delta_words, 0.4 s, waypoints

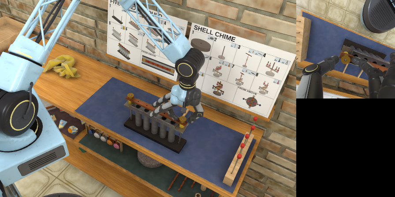R 154 872 787, 1 100 1, -97 1 24, 38, tips 0 -32 175, 30 125 156, 0 29 178, -30 125 157. Camera 1078, 1 70 72, 100 -1 0

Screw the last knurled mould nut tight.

R away 1 ccw 43 close 1t500501500i500500500m500500500r500500500
